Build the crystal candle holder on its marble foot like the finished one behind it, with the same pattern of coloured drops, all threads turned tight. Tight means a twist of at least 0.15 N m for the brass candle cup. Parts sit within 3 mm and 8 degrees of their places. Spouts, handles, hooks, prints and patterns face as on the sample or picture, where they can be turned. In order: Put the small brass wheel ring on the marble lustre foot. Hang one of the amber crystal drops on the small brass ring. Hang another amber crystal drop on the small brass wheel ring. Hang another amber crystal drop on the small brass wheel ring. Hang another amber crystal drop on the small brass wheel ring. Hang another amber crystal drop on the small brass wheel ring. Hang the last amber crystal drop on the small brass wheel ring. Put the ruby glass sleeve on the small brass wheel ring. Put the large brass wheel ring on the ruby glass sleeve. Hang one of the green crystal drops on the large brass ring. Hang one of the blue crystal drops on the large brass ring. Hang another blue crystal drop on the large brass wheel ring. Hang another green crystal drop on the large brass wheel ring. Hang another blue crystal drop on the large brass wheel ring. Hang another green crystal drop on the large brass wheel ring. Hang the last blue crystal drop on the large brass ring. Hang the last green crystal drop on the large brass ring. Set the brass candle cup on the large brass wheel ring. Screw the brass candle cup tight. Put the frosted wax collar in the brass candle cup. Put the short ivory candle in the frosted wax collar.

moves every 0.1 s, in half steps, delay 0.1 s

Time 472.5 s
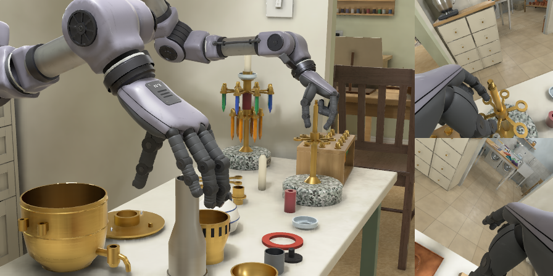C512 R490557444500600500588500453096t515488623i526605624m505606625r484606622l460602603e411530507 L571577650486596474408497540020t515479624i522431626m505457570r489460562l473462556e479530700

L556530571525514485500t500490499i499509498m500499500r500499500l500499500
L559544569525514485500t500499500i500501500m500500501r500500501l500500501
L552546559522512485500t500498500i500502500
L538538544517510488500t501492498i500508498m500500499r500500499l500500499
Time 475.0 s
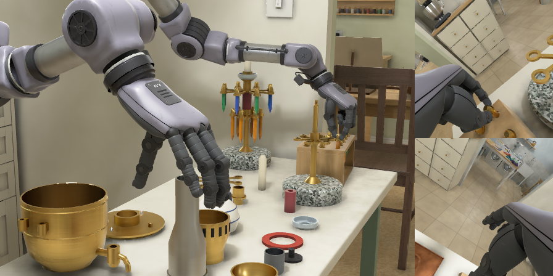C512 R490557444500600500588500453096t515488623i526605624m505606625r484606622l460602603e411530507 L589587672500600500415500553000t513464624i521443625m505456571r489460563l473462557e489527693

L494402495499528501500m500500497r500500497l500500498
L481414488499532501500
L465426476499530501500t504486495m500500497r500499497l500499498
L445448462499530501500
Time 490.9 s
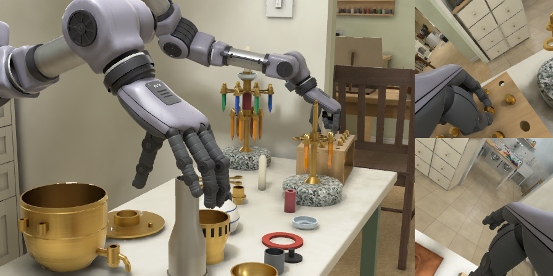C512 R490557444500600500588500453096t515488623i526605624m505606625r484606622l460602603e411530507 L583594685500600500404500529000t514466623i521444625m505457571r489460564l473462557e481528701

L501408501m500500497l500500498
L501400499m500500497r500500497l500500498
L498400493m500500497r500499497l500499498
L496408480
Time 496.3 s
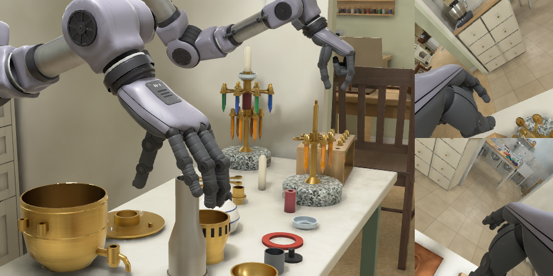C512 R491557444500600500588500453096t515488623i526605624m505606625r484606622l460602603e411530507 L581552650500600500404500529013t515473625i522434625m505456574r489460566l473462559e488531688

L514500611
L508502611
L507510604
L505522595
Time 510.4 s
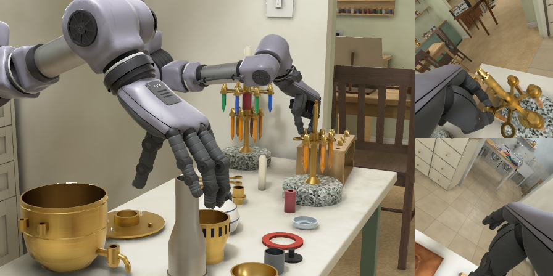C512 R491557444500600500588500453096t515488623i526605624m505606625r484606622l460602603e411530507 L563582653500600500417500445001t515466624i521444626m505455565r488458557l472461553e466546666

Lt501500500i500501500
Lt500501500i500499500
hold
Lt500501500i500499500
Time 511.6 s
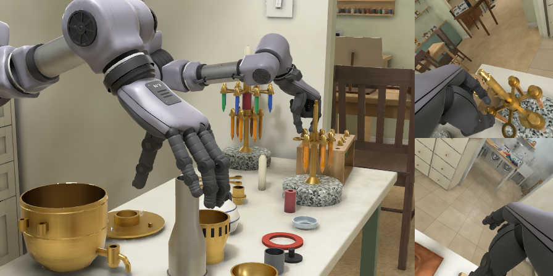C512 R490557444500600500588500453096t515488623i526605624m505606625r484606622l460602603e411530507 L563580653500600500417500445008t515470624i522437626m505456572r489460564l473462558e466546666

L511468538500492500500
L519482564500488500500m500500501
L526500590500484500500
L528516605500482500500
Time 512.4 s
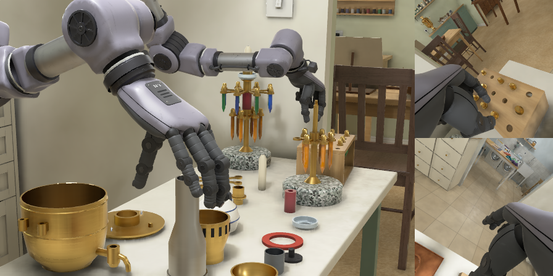C512 R491557445500600500588500453096t515488623i526605624m505606625r484606622l460602603e411530507 L573580686500600500430499429012t515473624i522434626m505456574r489460566l473463559e475537689

L528528602501482499500
L523522584501486499500
L516516562501490499500
L510512536500494500500
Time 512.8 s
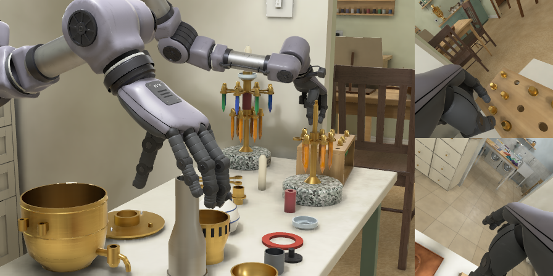C512 R491557445500600500588500453096t515488623i526605624m505606625r484606622l460602603e411530507 L578586705500600500439500421012t515473624i522434626m505456574r489460566l473463559e481531696

L505504515
hold
hold
hold
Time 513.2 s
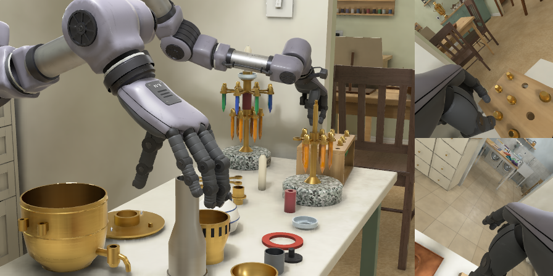C512 R490557444500600500588500453096t515488623i526605624m505606625r484606622l460602603e411530507 L579587709500600500440500420012t515473624i522434626m505456574r489460566l473463559e482530697

hold
L500520500
L500538500t500498500i500504500
L499540499t500495500i500507499
L499530499t500495500
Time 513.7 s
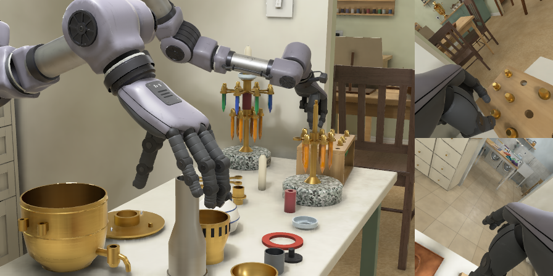C512 R491557444500600500588500453096t515488623i526605624m505606625r484606622l460602603e411530507 L579591709500600500440500420012t515472624i522435626m505456574r489460566l473463559e483531694

L500518500t500495500i500506500
Lt500496500i500504500
Lt500496500i500505500
Lt500499499i500502499
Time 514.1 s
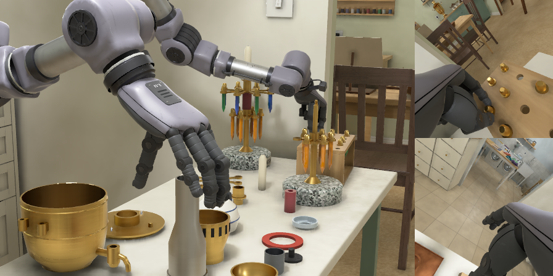C512 R491557444500600500588500453096t515488623i526605624m505606625r484606622l460602603e411530507 L579595708500600500440500420003t515467625i521442626m505456574r489460566l473463559e483532692

Lt501494498i500507497m500500499r500500499
Lt501489496i499512495m500500497r500500497l500500498
L500496500t502486495i499514494
L500482500i499513495m500500497r500500497l500500497
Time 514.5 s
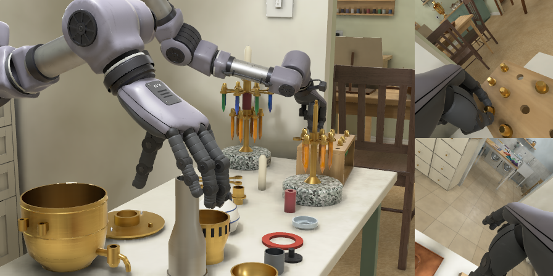C512 R491557444500600500588500453096t515488623i526605624m505606625r484606622l460602603e411530507 L579595709500600500440500420001t515466624i521444625m505456573r489460565l473463559e483532692

L500464500t503487496m500500497r500500497
L501436501m500500497l500500498
L501412501m500500497r500500497l500500498
L499402499
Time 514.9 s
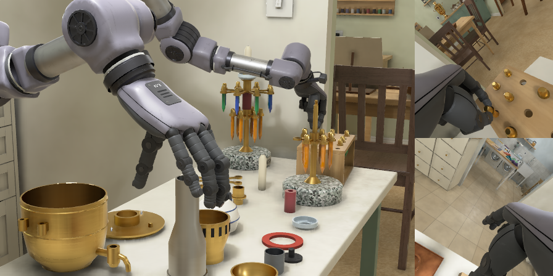C512 R490557444500600500588500453096t515488623i526605624m505606625r484606622l460602603e411530507 L579587708500600500440500420000t514465624i521444625m505456569r489460561l473463556e482530696

L495408490500502500500m500500497r500499497l500499498
L486422474
L479440456499502501500m500500497r500499498l500499498
L468460432499504501500
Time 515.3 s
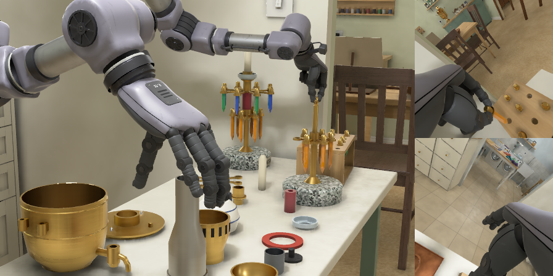C512 R491557445500600500588500453096t515488623i526605624m505606625r484606622l460602603e411530507 L578568706501600500439501420000t514465624i521444625m505456566r488459558l473462553e482523706

L460472417
L453484407499502501500t504487496m500499498r500498499l500499499
L452490401499504501500
L452494398
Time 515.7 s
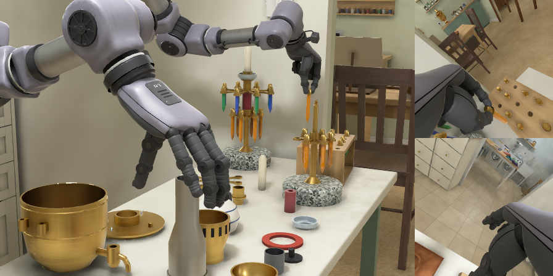C512 R491557444500600500588500453096t515488623i526605624m505606625r484606622l460602603e411530507 L570561690501600500438500422000t514465624i521444625m505456564r488459556l473461552e478529701

L455494396501504501500
L462494394
L471494394499504501500
L481496397
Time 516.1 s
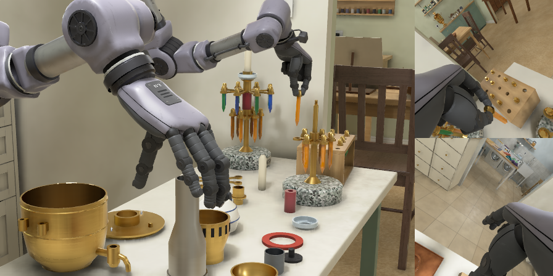C512 R490557444500600500588500453096t515488623i526605624m505606625r484606622l460602603e411530507 L560560668500600501436501423000t514465624i521444625m505455563r488457556l472461551e473541679

L491496401500504500500
L498496422
L502496448
L503498476
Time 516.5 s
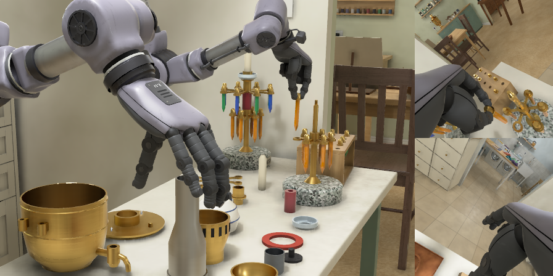C512 R490557444500600500588500453096t515488623i526605624m505606625r484606622l460602603e411530507 L557559648500600500434500425000t514465624i521444625m505455563r488457556l472461551e471545654

hold
hold
hold
hold
L500514500
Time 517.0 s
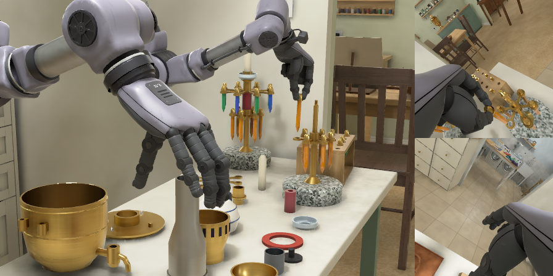C512 R491557445500600500588500453096t515488623i526605624m505606625r484606622l460602603e411530507 L557558645500600500434500425000t514465624i521444625m505455563r488457556l472461551e471545650

L501526499
L501534499
L500536500
L497546500
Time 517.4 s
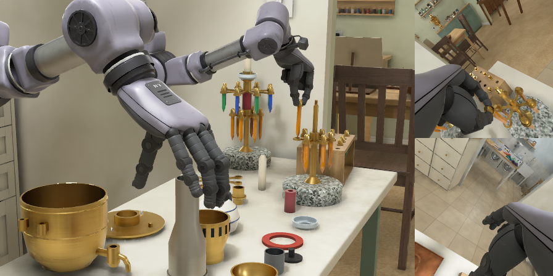C512 R490557444500600500588500453096t515488623i526605624m505606625r484606622l460602603e411530507 L558563645500600500434500425000t514465624i521444625m505455563r488457556l472461551e469545650

L497558500
L499564499
L499562499
L499544499
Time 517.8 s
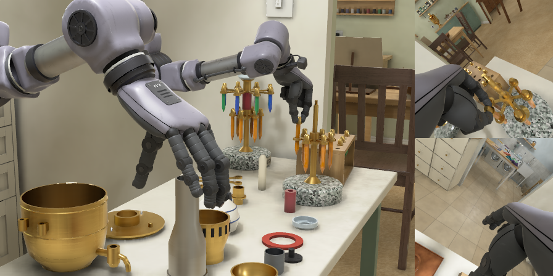C512 R491557444500600500588500453096t515488623i526605624m505606625r484606622l460602603e411530507 L557575645500600500434500425000t514465624i521444625m505455563r488457556l472461551e466547651

L499528501
L499514501
hold
hold
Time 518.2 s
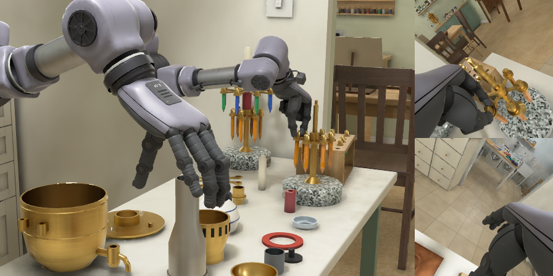C512 R490557444500600500588500453096t515488623i526605624m505606625r484606622l460602603e411530507 L557582645500600500434500425000t514465624i521444625m505455563r488457556l472461551e464547652

hold
Lt502494498i499507497
Lt499500500i500501500
Lt500501500i500499500
hold
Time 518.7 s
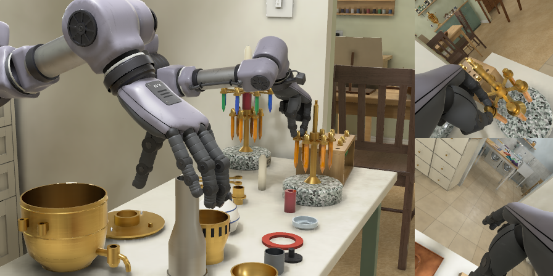C512 R491557444500600500588500453096t515488623i526605624m505606625r484606622l460602603e411530507 L557582645500600500434500425001t514466624i521444625m505455563r488457556l472461551e464547652

Lt501501500i500499500
Li500499500
Lt500502500i500498500
hold
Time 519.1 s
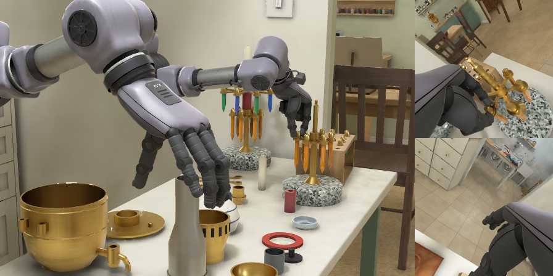C512 R491557444500600500588500453096t515488623i526605624m505606625r484606622l460602603e411530507 L557582645500600500434500425004t514467624i521442626m505455563r488457556l472461551e464547652

Lt500501500i500498500m500500502r500501502l500500501
Li500498500m500501506r500501505l500501504
L500492500500502500500t501502500i501496500m500502507r500503506
L500476500500504500500t501504500i501495500m500501507r500502506l500501505
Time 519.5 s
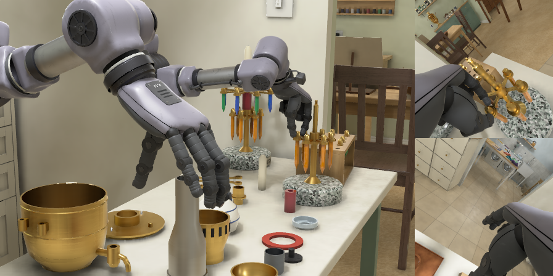C512 R491557444500600500588500453096t515488623i526605624m505606625r484606622l460602603e411530507 L557581645500600500434500425006t514469624i522439626m505456566r488458559l473461554e464547652

L494466497500508500500t500503500m500500506r500501505l500501504
L483464489500518500500t500505500i500495500r500500504l500501504
L462478479500528500500t500507500i501493500
L444500467500538500500t500509500i501491500m500500501
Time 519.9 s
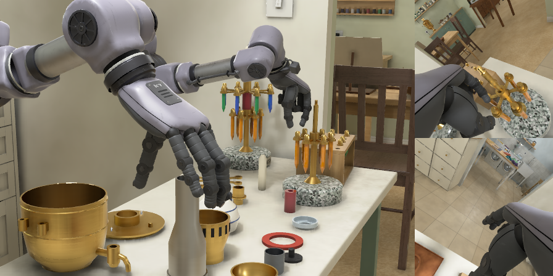C512 R491557444500600500588500453096t515488623i526605624m505606625r484606622l460602603e411530507 L555575643501600500427500432013t515473624i522434625m505457573r489460565l473462559e462547652

L439522457499540501500
L449532450499540501500
L477532443500538500500
L503534435500540500500
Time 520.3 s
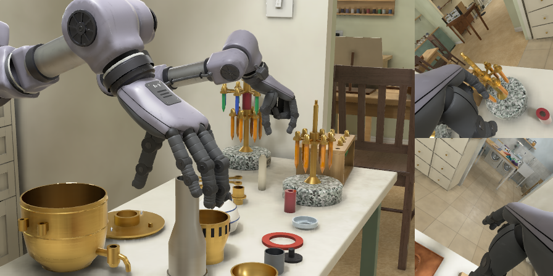C512 R490557444500600500588500453096t515488623i526605624m505606625r484606622l460602603e411530507 L543579634500600500410500456025t515481624i523426626m505457574r489460566l473463560e447549649

L523540434500540500500
L530548441500542500500
L527562454499542499500
L521576468497542500500
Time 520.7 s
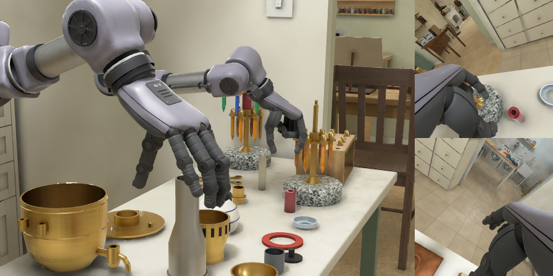C512 R491557444500600500588500453096t515488623i526605624m505606625r484606622l460602603e411530507 L547588620500600501401500485025t515481624i523426626m505457574r489460566l473463560e446548643

L513576483497538500500
L508556494499528499500
L503536500500518500500
hold
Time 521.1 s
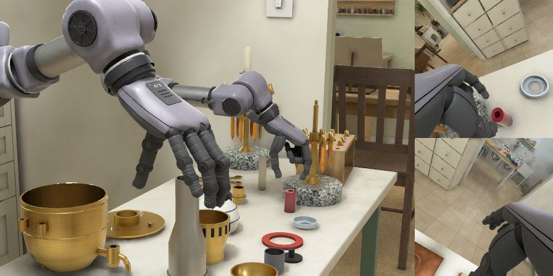C512 R491557445500600500588500453096t515488623i526605624m505606625r484606622l460602603e411530507 L550602617500600500400500510025t515481624i523426626m505457574r489460566l473463560e449548646

hold
hold
hold
L501512501500510500500
L501526501500520500500
